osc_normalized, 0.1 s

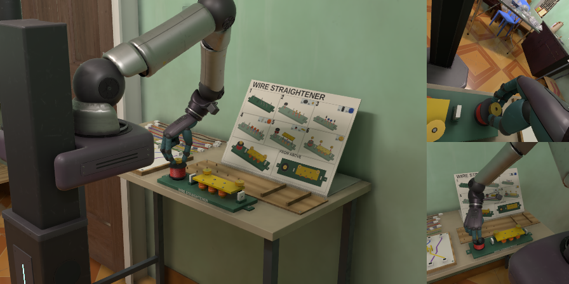R 433 165 69, 0 -1 -100, -90 44 0, 19, tips 15 28 124, 24 62 125, 6 62 126, -10 43 56, -22 42 51. Base. Camera -634 -1068 632, 67 68 -30, 71 -70 0

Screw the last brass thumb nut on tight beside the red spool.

[0.000, 0.000, 0.000, -0.006, -0.006, -0.334, 0.92, 0.000, 0.000, 0.000, 0.000, 0.000, 0.000, 0.000, 0.000, 0.000, 0.000, 0.000, 0.000, 0.000, 0.000, 0.000, 0.000, 0.000, 0.000]
